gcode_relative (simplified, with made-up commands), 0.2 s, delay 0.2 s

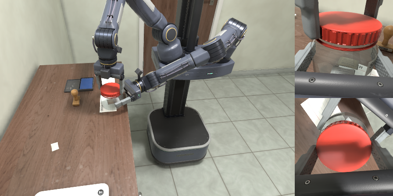R 384 -506 117, -1 0 -100, 42 91 0, 89. L 383 -505 63, 42 -90 -9, -91 -42 0, 95. Camera 1092 -479 630, -76 15 -63, 16 99 3

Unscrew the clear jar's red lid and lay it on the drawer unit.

T1 G91 G1 X0.0 Y0.0 Z0.0 A-0.2 B-0.2 C23.8 S79.2
T2 G91 G1 X0.0 Y0.0 Z0.0 A0.0 B0.0 C0.0 S86.3
